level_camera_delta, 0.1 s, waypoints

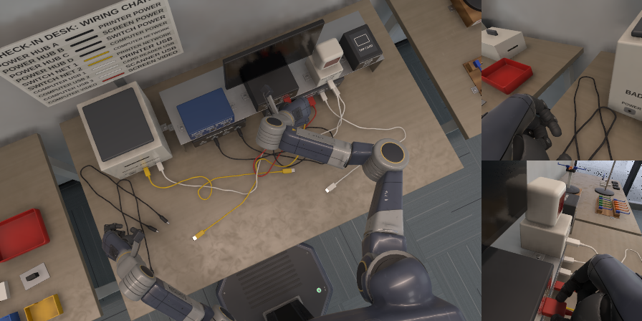R 154 1099 394, -14 89 44, 94 -3 34, 5, tips 12 34 123, 15 63 125, 7 45 62, -10 43 56, -22 42 51. L -332 1127 18, 12 88 46, 97 0 -24, 12, tips 17 -28 106, 17 -66 108, 7 -43 74, -10 -40 66, -22 -39 59. Base. Camera 1996, 0 98 19, 100 0 0

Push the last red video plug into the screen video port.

R497501505501499501495t507530486i507467483m500500500r500501500l500500500 L501510502499508500499t500500500i500500500m500500500r500500501l500501500 B500500500
